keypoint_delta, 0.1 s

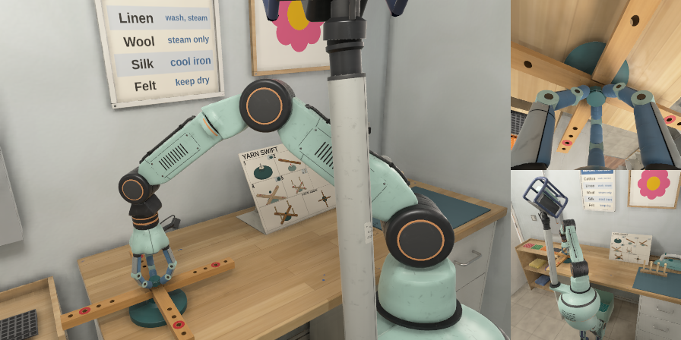R -272 532 782, 1 100 0, 44 -1 -90, 23, tips 0 -18 145, 17 10 146, -17 11 145. Base. Camera 618, -1 31 95, 100 4 0

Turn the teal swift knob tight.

R499499500521500489480500511t500517491i476487485m521485486
